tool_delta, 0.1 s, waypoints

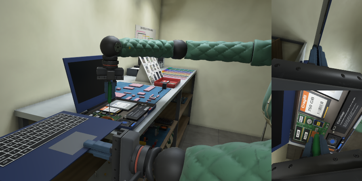R -100 235 864, 0 100 0, 98 -1 18, 17. L -98 255 455, -93 0 37, 0 -100 0, 3. Base. Camera 343, 1 23 97, 100 -6 0

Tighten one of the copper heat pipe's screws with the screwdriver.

R500500501500500428483 L500502501499500501497 B500500500
